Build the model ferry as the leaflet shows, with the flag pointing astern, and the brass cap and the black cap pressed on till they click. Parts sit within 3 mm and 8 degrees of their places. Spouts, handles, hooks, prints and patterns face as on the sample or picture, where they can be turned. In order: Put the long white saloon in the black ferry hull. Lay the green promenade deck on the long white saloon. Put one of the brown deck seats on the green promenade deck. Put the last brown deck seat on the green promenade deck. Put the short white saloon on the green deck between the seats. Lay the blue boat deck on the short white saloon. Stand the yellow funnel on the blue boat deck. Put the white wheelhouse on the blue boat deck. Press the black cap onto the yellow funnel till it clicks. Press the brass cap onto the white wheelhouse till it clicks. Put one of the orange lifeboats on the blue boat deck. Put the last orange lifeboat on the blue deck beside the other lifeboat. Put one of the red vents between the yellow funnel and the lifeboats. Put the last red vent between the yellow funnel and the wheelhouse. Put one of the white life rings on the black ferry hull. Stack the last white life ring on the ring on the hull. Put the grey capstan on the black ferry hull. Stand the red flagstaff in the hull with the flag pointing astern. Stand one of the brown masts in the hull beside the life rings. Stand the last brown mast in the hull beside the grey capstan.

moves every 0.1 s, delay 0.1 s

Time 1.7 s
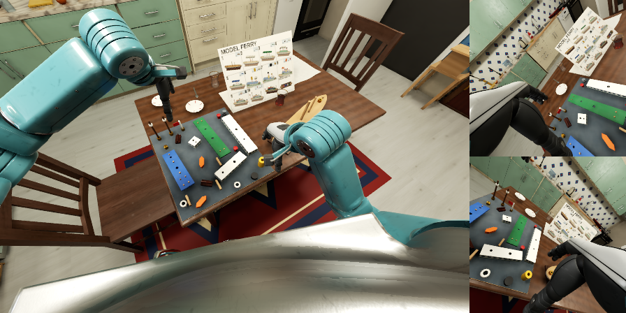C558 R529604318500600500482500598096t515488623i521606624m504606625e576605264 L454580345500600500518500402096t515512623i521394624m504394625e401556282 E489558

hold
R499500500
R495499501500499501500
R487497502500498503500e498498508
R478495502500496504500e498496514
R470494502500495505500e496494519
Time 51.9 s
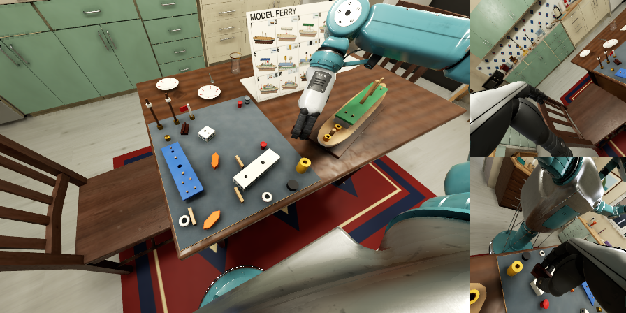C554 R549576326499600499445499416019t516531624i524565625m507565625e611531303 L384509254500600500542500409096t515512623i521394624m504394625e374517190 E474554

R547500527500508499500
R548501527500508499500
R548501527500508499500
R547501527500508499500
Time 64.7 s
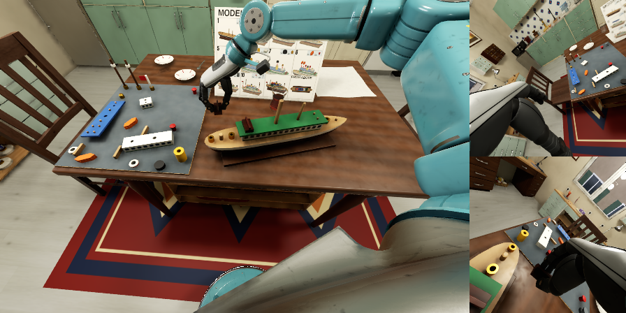C554 R488579352500600500400500492019t515530625i523564625m507564626e575522324 L384509254500600500542500409096t515512623i521394624m504394625e375516190 E474554

hold
hold
hold
R512491505500499500500
R524481511
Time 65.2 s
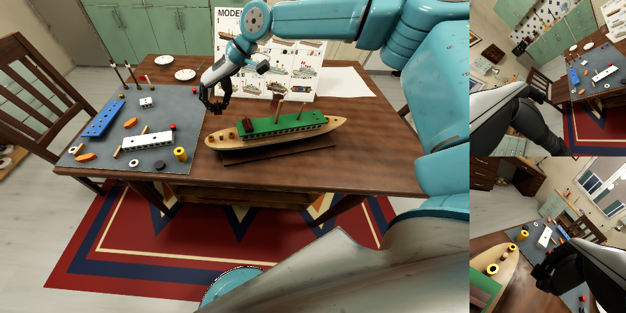C554 R488579352500600500400500492019t515530625i523564625m507564626e574522324 L384509254500600500542500409096t515512623i521394624m504394625e374516190 E474554

R535472516500498500500
R540470517
R546471516500498500500e524495490
R549475513499497500500e524496489
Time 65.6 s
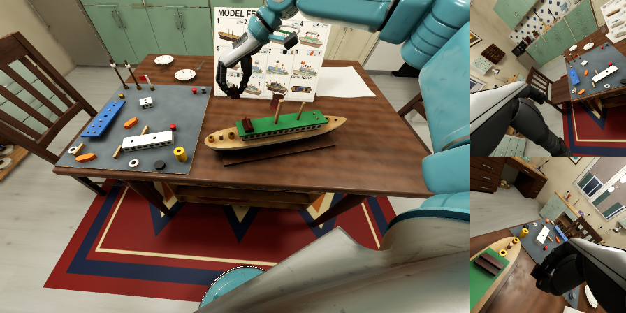C554 R506566359499600500401499490019t515530625i523564625m507564626e585521320 L384509254500600500542500409096t515512623i521394624m504394625e374516190 E474554

R552482509e525497488
R555489504500498500500
R556495499500498500500
R556500495500497500500
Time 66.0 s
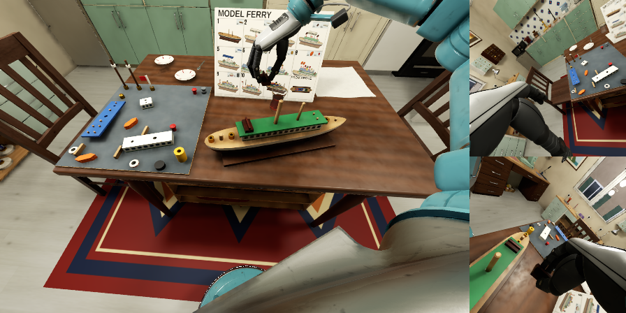C554 R525561362498600500401498487019t515530625i523564625m507564626e593521316 L384509254500600500542500409096t515512623i521394624m504394625e374517190 E474554

R554504489
R553508482499497499500
R550511476
R546516474499498500500
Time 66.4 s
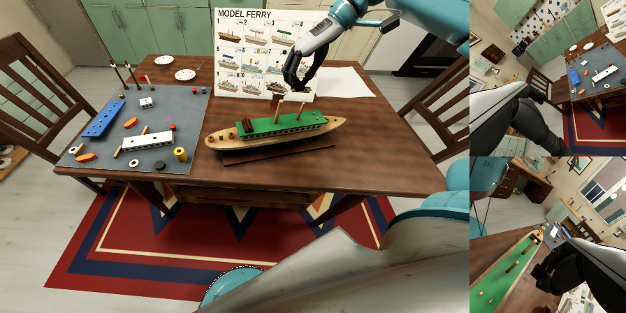C554 R550564354499600500402499483019t515530625i523564625m507564626e611528303 L384509254500600500542500409096t515512623i521394624m504394625e374517190 E474554

R537522476500498500500t501517495i500492498m499491496
R527526481
R515526489
R506523496
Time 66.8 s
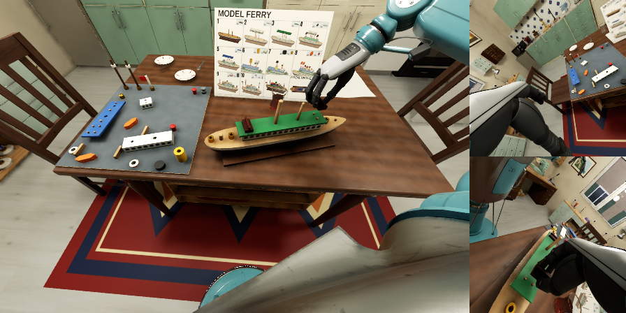C554 R562572347498600500402498481019t515530625i525564626m506564625e618533294 L384509254500600500542500409096t515512623i521394624m504394625e374517190 E474554

R501515499
hold
hold
hold
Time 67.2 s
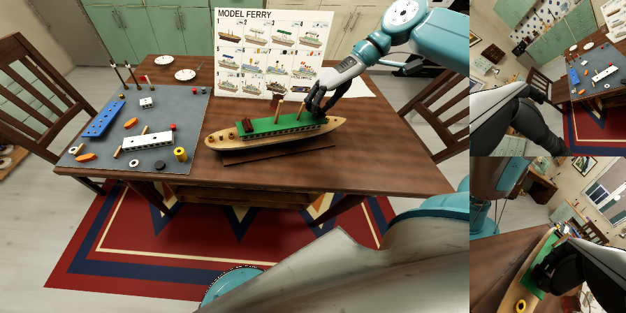C554 R562577346499600500402499481019t515530625i525564626m506564625e620534292 L384509254500600500542500409096t515512623i521394624m504394625e374517190 E474554

hold
hold
hold
R499499501
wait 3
R500501500498499500500
R500503501496499500500
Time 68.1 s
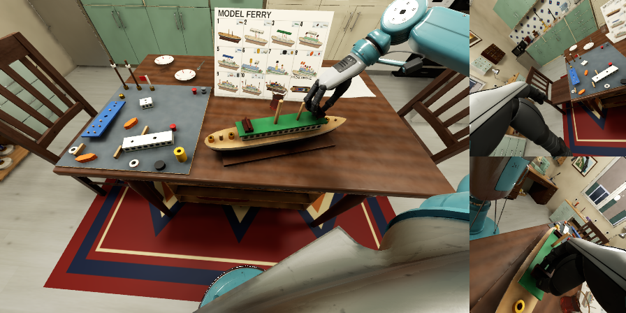C554 R562577346499600500402499481019t515530625i525564626m506564625e619534293 L384509254500600500542500409096t515512623i521394624m504394625e374517190 E474554

R499505501
R499506501
R500507501
R500508501
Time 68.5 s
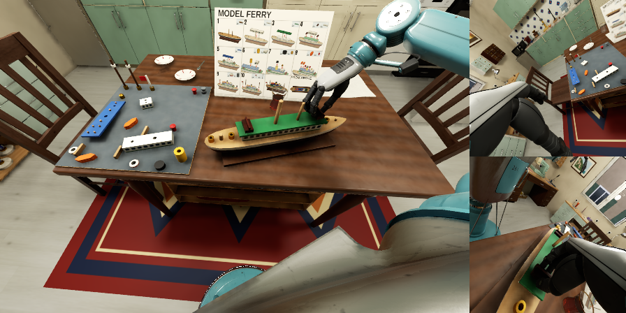C554 R562579346499600496402498480019t515530625i525564626m506564625e618534294 L384509254500600500542500409096t515512623i521394624m504394625e374517190 E474554

hold
R500502500
hold
hold
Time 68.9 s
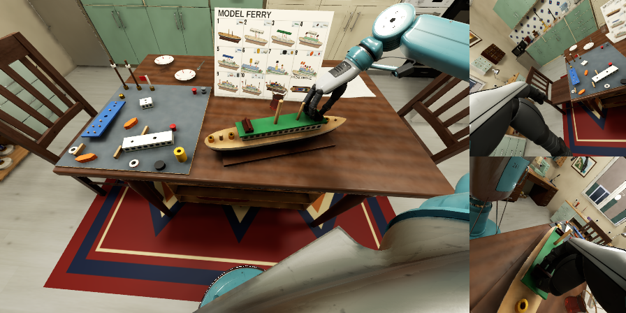C554 R562581347499600496402498480019t515530625i525564626m506564625e618534294 L384509254500600500542500409096t515512623i521394624m504394625e374517190 E474554

Rt501509498i499496499m500496498
Rt500499500i500499500m500499500
Ri500501500m500501500
Rt500499500i500502500m500502500
Rt500499500i500503500m500502500
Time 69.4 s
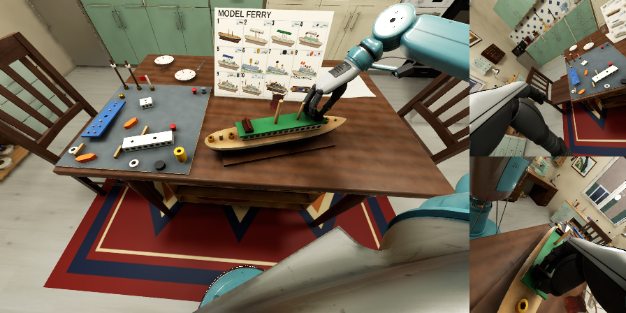C554 R562581347499600496402498480022t515528625i525564626m506565626e618534294 L384509254500600500542500409096t515512623i521394624m504394625e374517190 E474554

Rt500498500i500503500m500503500
Rt500495500i500504500m500504500
Rt500497500i499502500m500502500
hold
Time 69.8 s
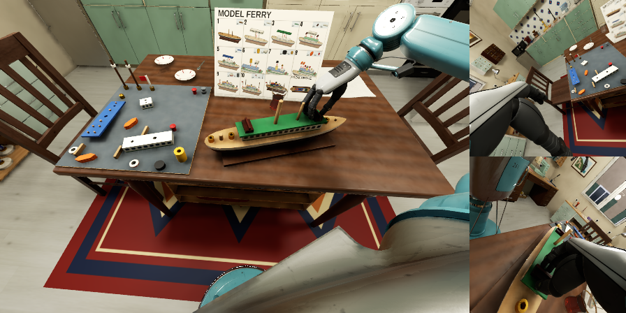C554 R562581347499600496402498480027t514526625i525568626m506568626e618534294 L384509254500600500542500409096t515512623i521394624m504394625e374517190 E474554

hold
R500491500
R500476500
R499460500
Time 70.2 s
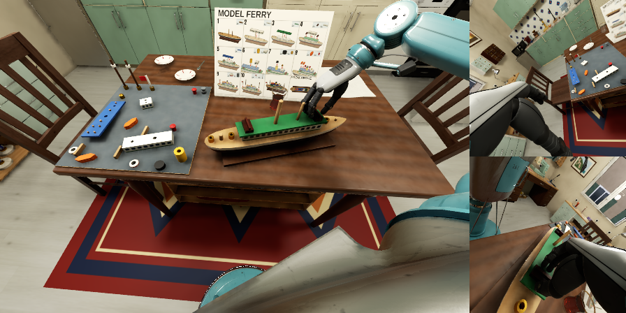C554 R562576347498600496402498480030t514524625i524569626m506569626e618534294 L384509254500600500542500409096t515512623i521394624m504394625e374517190 E474554

R497450500
R485455503499504500500t501497500i500504500m500504500
R467472509499510499500t501491500i500509500m500509500e487485514 Le501500500
R452492513500515499500t501488500i500512500m500512500
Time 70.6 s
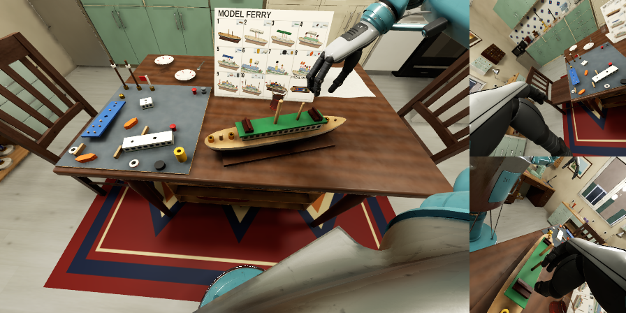C554 R555560348499600496401498486036t515522625i524573626m506572626e615529299 L384509254500600500542500409096t515512623i521394624m504394625e374516190 E474554

R446506514501518499500
R445514513501520500500t500494499
R444517511501520500500
R443517509500520501500
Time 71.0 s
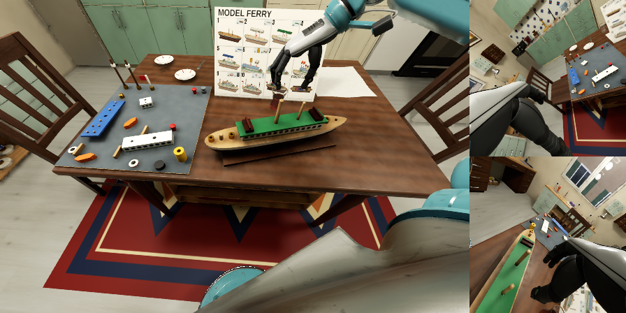C554 R536562353499600497401500510054t515512625i524581626m506581626e610526304 L384509253500600500542500409096t515512623i521394624m504394625e374516190 E474554

R443518507500520501500e474489520
R443518505501520500500
R442517502502520500500
R442518499501520500500
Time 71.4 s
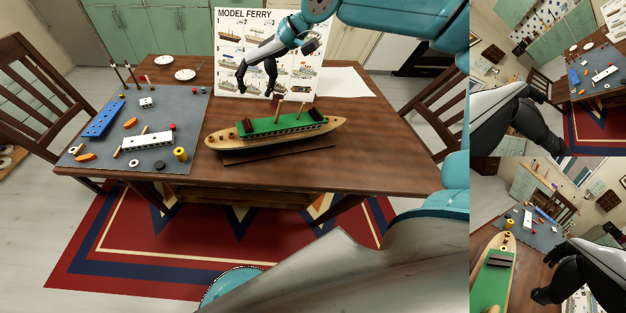C554 R510570357499600498409500541055t515511624i524581626m506581626e595520314 L384509254500600500542500409096t515512623i521394624m504394625e374516190 E474554

R442518498501520500500e454485519
R442518496501520500500e448485517
R442517495501520500500e442489515
R442518493501520500500e437494512
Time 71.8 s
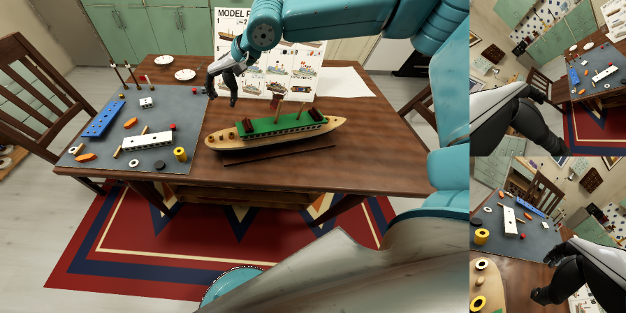C554 R486576356500600498424501565055t515511624i524581626m506581626e574514322 L384509254500600500542500409096t515512623i521394624m504394625e375516190 E474554

R443518492501520500500e435499508
R443517488501520500500e432503503
R444517485501520500500e431505497
R444517483501520500500e431509491
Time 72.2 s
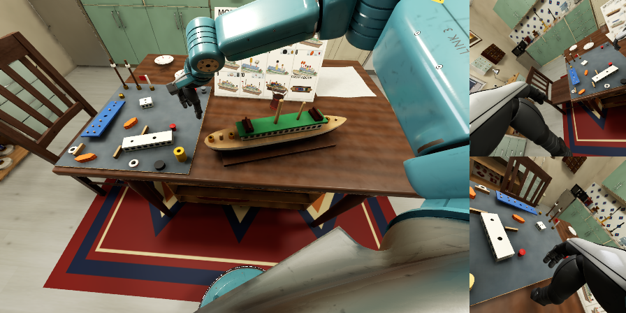C554 R466582352500600499443501582055t515511624i524581626m506581626e554514324 L384509254500600500542500409096t515512623i521394624m504394625e375516190 E474554

R446517480501520500500e432513485
R449516479500520500500e434515479
R453514480501518500500e441521476
R462513485501514500500e456529480
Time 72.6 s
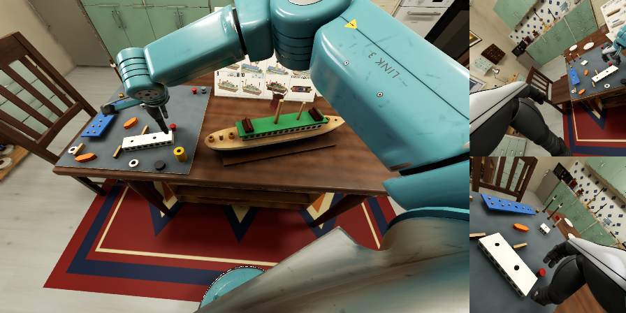C554 R444589345500600499468501595055t515511624i524581626m506581626e525518318 L384509254500600500542500409096t515512623i521394624m504394625e375516190 E474554

R475515489501509501500e472530487
R487513494500505501500e485521493
R495506498
hold
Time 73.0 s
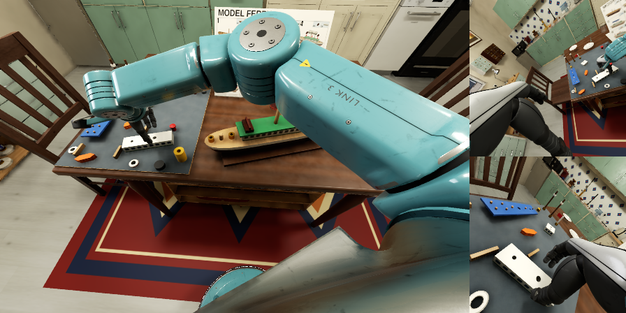C554 R434594341500600500480500598055t515511624i524581626m506581626e511530312 L384509254500600500542500409096t515512623i521394624m504394625e375516190 E474554

hold
hold
hold
R500506500
R500512500e499511500
